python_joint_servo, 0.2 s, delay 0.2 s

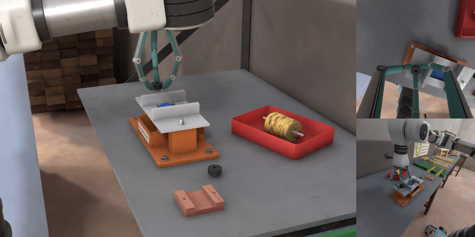R joints 104 9 -86 111 97 -93 -164, 464 138 910, 0 0 -100, -5 -100 0, 22, tips 0 -16 198, 14 8 199, -17 10 199. Torso joints 252. Camera 270 -1012 1297, 19 90 -38, 98 -21 -2
arm.servo_j([1.808, 0.150, -1.502, 1.936, 1.699, -1.617, -2.868])
arm.gripper.move(0.022)
arm.move_thumb(0.000, -0.016, 0.198)
arm.move_index(0.014, 0.008, 0.199)
arm.move_middle(-0.017, 0.010, 0.199)
torso.move(0.252)

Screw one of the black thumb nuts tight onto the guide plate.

arm.servo_j([1.804, 0.143, -1.512, 1.926, 1.691, -1.607, -2.986])
arm.gripper.move(0.007)
arm.move_thumb(0.000, -0.003, 0.194)
arm.move_index(-0.007, -0.002, 0.191)
arm.move_middle(0.005, -0.001, 0.191)
